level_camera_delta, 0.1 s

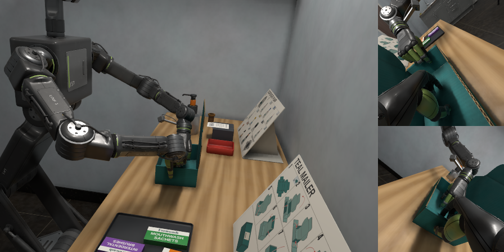R -20 543 1033, 2 97 23, 6 -23 97, 10, tips 15 30 124, 17 58 123, 6 51 72, -10 42 58, -22 41 53. L -3 577 1161, 0 100 -1, 5 1 100, 27, tips 17 -17 124, 15 -74 125, 6 -43 73, -10 -40 65, -22 -39 59. Base. Camera 1394, 3 32 95, 100 -8 0

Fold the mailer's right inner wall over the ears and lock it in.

R498503498513500500490t505533485i502484492m500497497r500501499l500500500 L498517503500500500501t498499501i499497501m500500499r500500500l500500500 B500500500
